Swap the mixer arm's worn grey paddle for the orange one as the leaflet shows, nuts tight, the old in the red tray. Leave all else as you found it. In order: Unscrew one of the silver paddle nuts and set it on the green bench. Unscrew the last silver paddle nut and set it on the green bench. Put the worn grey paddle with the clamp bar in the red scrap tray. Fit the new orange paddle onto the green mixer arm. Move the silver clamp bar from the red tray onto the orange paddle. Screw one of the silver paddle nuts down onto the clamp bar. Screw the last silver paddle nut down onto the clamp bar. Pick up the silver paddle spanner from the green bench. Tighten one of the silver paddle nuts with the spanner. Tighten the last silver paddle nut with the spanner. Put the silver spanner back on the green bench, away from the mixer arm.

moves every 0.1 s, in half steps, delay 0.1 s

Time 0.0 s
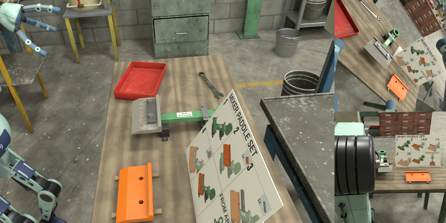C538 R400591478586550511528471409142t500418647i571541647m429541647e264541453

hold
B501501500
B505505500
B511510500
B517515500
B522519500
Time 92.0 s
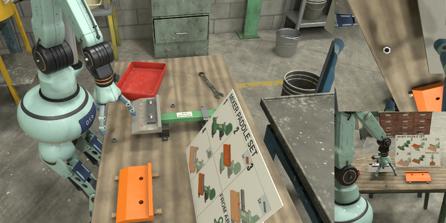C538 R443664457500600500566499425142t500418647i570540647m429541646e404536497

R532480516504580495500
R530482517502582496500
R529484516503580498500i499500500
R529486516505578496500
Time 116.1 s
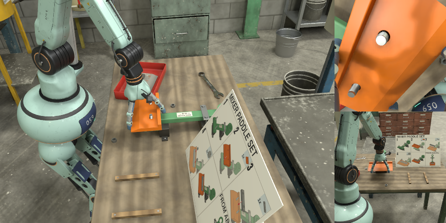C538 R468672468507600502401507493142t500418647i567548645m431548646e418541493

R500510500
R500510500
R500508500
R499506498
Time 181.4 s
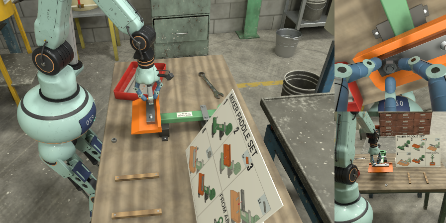C538 R476664480500600499423500436032t500475647i521512646m480512646e417540498

R500496500500498500500t500502500
R499478498500496500500
R495466496500490497500
R483472488499472496500
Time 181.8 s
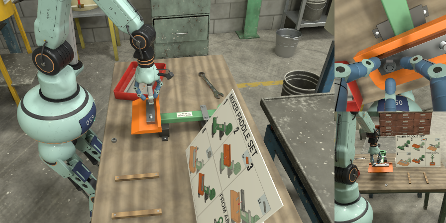C538 R476662480500600499424500435034t500475647i522513647m478513647e416540498

R470486480496452495500
R462494473494436495500
R457498470492426496500
R453498468492422496500
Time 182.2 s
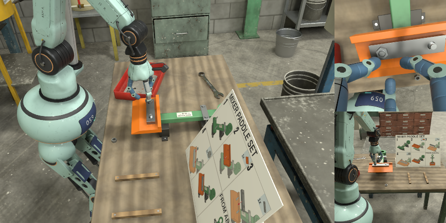C538 R470658476504600498449500414034t500475647i522513647m478513647e408537500

R452498466490422497500
R452500466490420500500
R453504468491420502500
R455506466494420505500
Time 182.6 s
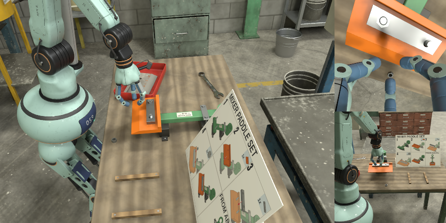C538 R460658469508600496506495400034t500475647i522513647m478513647e401535502

R455508466495420506500
R455510466496420508500
R455512466497420510500
R455512466498420511500
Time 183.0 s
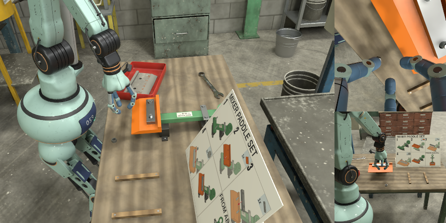C538 R450659462507600498561494421034t500475647i522513647m478513647e399535502

R456520468500424510500
R466544475500440507500
R478562484501460504500
R491560492500482503500
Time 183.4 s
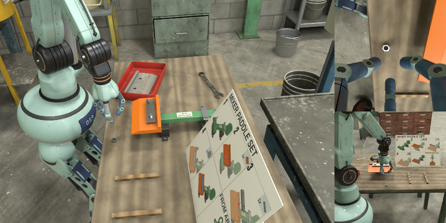C538 R441665456501600500593499463034t500475647i522513647m478513647e403536497

R498546497
R498526501
hold
hold
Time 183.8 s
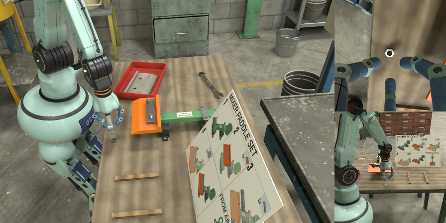C538 R440675455500600501596500471034t500475647i522513647m478513647e410539490

R500502500t500502500i499500500m501499500
R502516499t500503499i496498499m503498499
R500534500500498500500t500508497i490494496m510494496
R500546500t500503499i497498499m503498499
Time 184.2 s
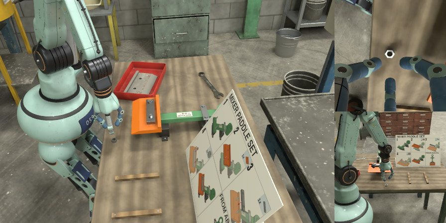C538 R440676455500600500596500471032t500477647i521512646m479512646e411540489

R500552500500498500500t500498501i502501501m498501501
R500546500
R500536500
R500526500
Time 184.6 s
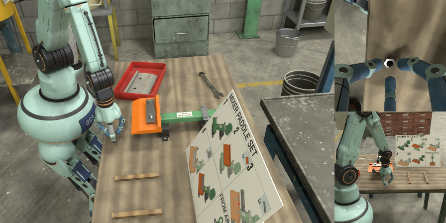C538 R440687455500600501596500472028t500478646i519511646m481511646e420545480

R497522500
hold
R500504500
hold
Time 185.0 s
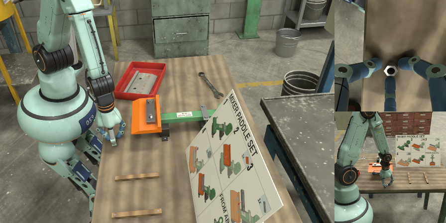C538 R439691455500600501596500472029t500477646i520511646m480511646e422547478

hold
Rt500504500i496498500m504498500
hold
Rt500505500
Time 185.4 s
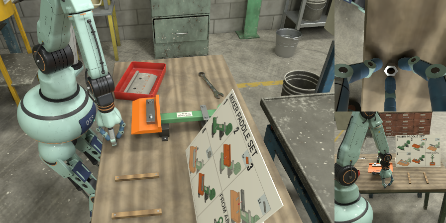C538 R439691455500600501596500472026t500479646i518511646m482511646e422547478

Rt500504500i496498500m504498500
Rt500504500i496498500
Rt500504500i496498500m504498500
Rt500504500i498499500m504498500
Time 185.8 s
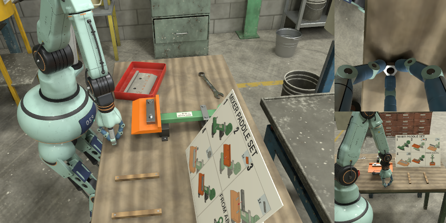C538 R439691455500600501596500472017t500484647i514508647m485508647e422547478

Rt500502499i496498498m504498498
Rt500507496i490494494m510494494
Rt500511493i484491490m515491490
Rt500512494
Rm514492492
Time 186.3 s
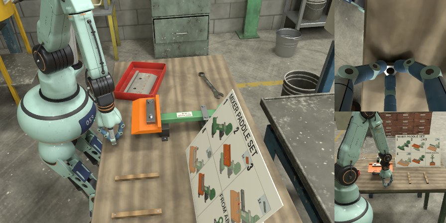C538 R439691455500600501596500472014t500485645i513507646m487507645e422547478

Rt500511495
hold
hold
R500484500500496500500
R502466499500490500500
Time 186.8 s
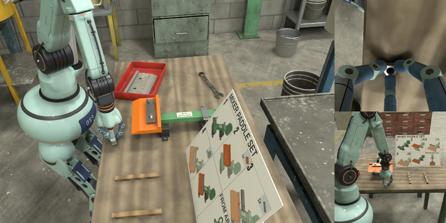C538 R440691455500600501596500472013t500485646i513507646m487507645e422547478

R500446500500476500500
R501430502500462500500
R503410500500446500500
R506398501500432500500
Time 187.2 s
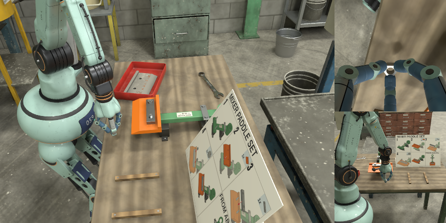C538 R440678455500600501600500494013t500485646i513507646m487507645e414541487

R520408503500426500500
R535430504498422501500
R554458505498420501500
R568480507500420500500
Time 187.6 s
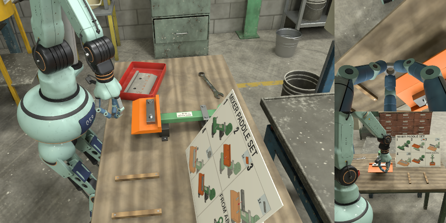C538 R445660456500600499587500549013t500485646i513507646m487507645e402536499

R573490508501420502500
R575492506500422500500
R575494506502420499500
R572494506502422499500
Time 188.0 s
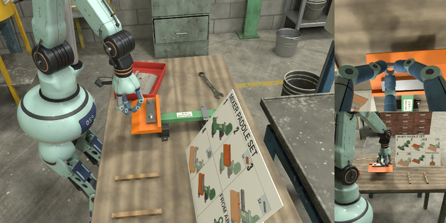C538 R461657457499600500544501590013t500485646i513507646m487507645e408538496

R568494507500428497500
R558496507500438497500
R544502505499454498500
R531510502499466498500
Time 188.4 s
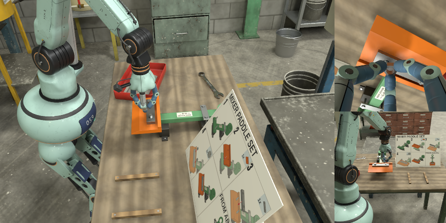C538 R475656458499600500495500600013t500485646i513507646m487507645e415540493

R516520501500482500500
R506526501
R500518500
R498506501500500497500
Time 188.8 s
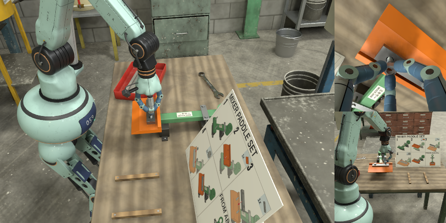C538 R478661458499600500483500599013t500485646i513507646m487507645e421543491

hold
hold
hold
R502504499
R500510500
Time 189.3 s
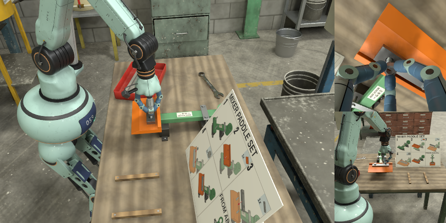C538 R478661458500600500483500599013t500485646i513507646m487507645e420543491

R500512500
R500510500
R500506500
R500500500
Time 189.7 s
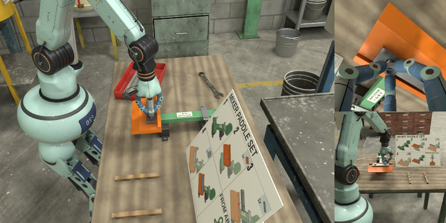C538 R478663458500600500483500599013t500486646i513507645m487507645e421543490

hold
hold
hold
hold
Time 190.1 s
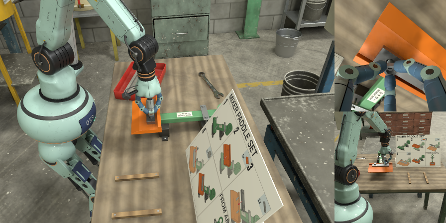C538 R478663458500600500483500599013t500485646i513507645m487507645e421543490

hold
hold
R499500498
R496500495
R496502495
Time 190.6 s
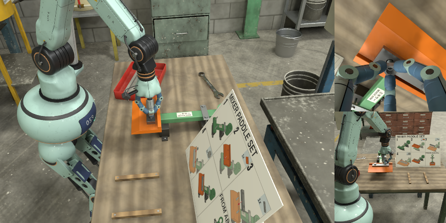C538 R477663458500600500483500599013t500485646i513507645m487507645e421543490

R499506498t500512494i486492493
hold
hold
hold
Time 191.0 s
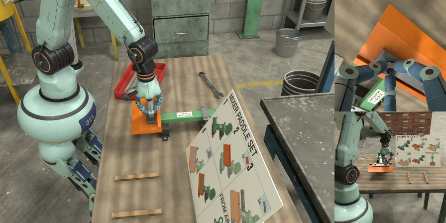C538 R477663458500600500483500599014t500486646i512508646m486508646e421543490

hold
R500500500498516501500
R500500500500536500500
R500500500501564502500
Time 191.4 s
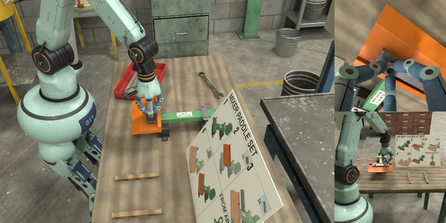C538 R477664458500600500491500600013t500486646i513507646m487508646e421543490

R500500500501590502500
R500500500500600500500
R500500500500602500500
R500500500500604500500
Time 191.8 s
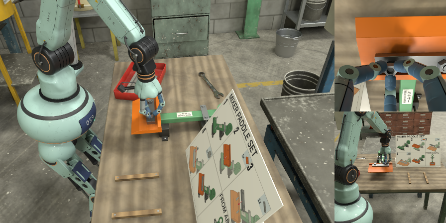C538 R477664458500600500554500584013t500486646i513507646m487508646e422543490

R500500500502602499500
R500500500502604499500
R502500499501602502500
R502500499501602502500
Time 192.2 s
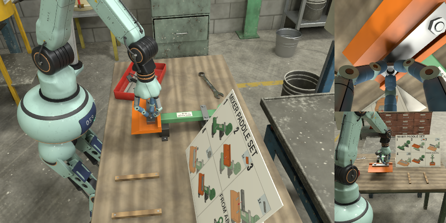C538 R477664458500600500598500522013t500486646i513507646m487508646e421543490

R499498498500602500500
R499498498500604500500
R500500500500604500500i484493491
R500500500502604499500
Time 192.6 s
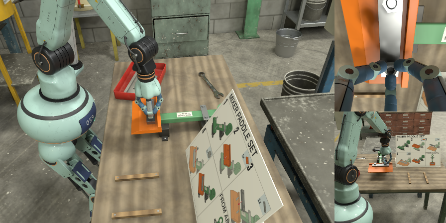C538 R477664458500600500586500448013t500486646i514507646m488508646e422543490

R500498497502604499500
R500498497501602502500
R499498498501602502500
R499498498500602500500
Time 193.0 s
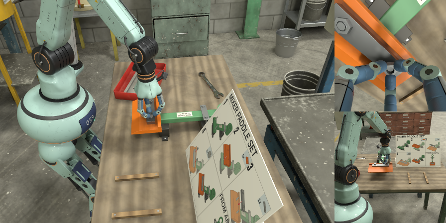C538 R477664458500600500525500403013t500485646i513507646m487508646e422543490

R499498498500604500500
R499498498500602500500
R499498498500602500500
R499498498500602500500
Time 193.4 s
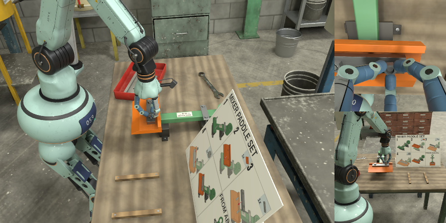C538 R477664458500600500450500414013t500485646i513507646m487508646e421543490

R499498498500602500500
R499498498501604502500
R499498498501604502500
R499498498500602500500
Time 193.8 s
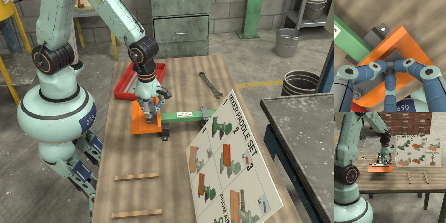C538 R478664458500600500404500473013t500485646i513507646m487507646e422543490

R499498498500596500500
R499498498500562500500
Ri485494492m514491492
hold
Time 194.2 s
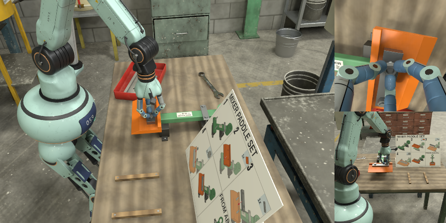C538 R478664458500600500404500529013t500485646i513507646m487508646e422543490

hold
R500498500500496500500t500506497i493496496m508495496
R500498500500492500500t500500499i500499500m501500500
R500498500500482500500t500498500i502501500m498501500
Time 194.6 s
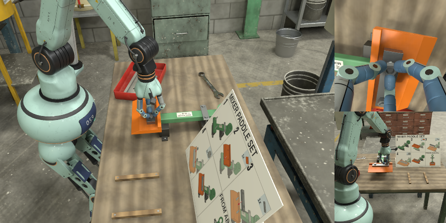C538 R478664458500600500403500526015t500485646i513508646m486507646e422543490

R499498498500464500500t500496500i504502500m497502500
R500500500500436500500t500495500i505503499m496503499
R500500500500410500500t500495500i505502500m496504499
R500500500499398498500m498502500
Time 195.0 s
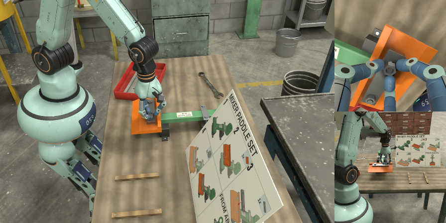C538 R477663458500600500400500491024t500480646i517510646m482510646e422543490

R498500501499396498500
R498500501500396500500
R500500500500396500500t500500501
R502500499500396500500
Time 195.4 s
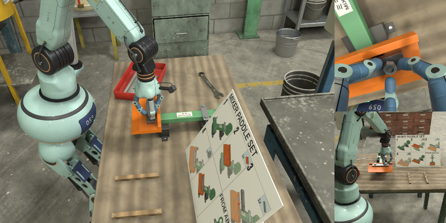C538 R477663458500600500436500423028t500478646i519511646m481511646e421543490

R500500500499396498500
R500500500499394498500
R500500500500394500500
R500500500500398500500
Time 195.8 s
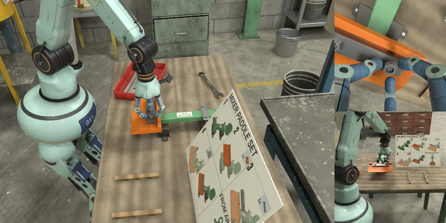C538 R477663458500600500518500402028t500478647i519511646m481511646e421543490

R500500500500398500500
R500500500497398500500
R500500500497394500500
R500500500500396500500
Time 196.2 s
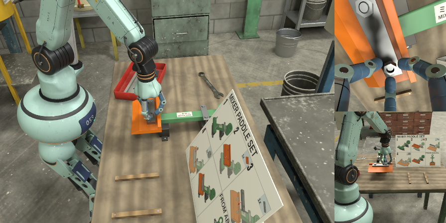C538 R477663458500600500576500435028t500478647i519511646m481511646e421543490

R500500500500396500500
R500500500500396500500
R500500500500394500500
R500500500500396500500
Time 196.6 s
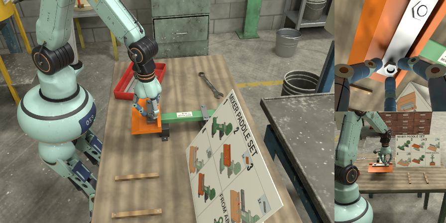C538 R477663458500600501600500508028t500478647i519511646m481511646e421543490

R500500500499398498500
R500500500497396500500
R500500500497396500500
R500500500500396500500
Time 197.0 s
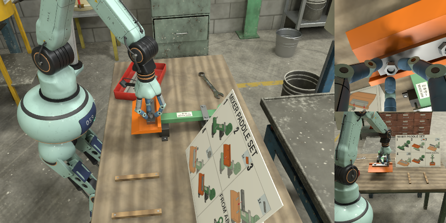C538 R477663458500600500566500575028t500478647i519511646m481511646e421543490

R500500500500396500500
R500500500500396500500
R500500500499404498500
R500500500499438498500
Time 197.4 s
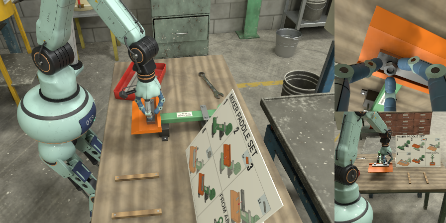C538 R477663458500600500495500600028t500478647i519511646m481511646e422543490

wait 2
R500500500500500500500
hold
Rt500506500i497498501m503498501
hold
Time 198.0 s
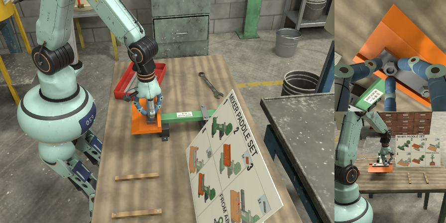C538 R477663458500600500477500597028t500478647i519511646m481511646e421543490

Rt500506500i496498500m504498500
Rt500506500i495497500m505497500
Rt500506500i495498500m505497500
Rt500500499i495498500m501499500
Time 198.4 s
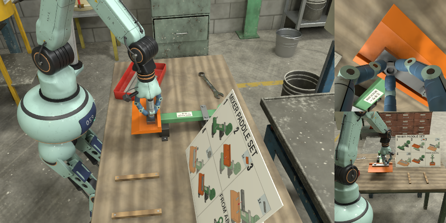C538 R477663458500600500477500597017t500485648i515508647m485509647e421543490

Rt500505498i496498498m505497498
Rt500510495i490494494m511493494
Rt500514493i486492491m516491490
Rt500511494i489493493m513493492
R500500500500502500500t500511495
R500500500500516500500
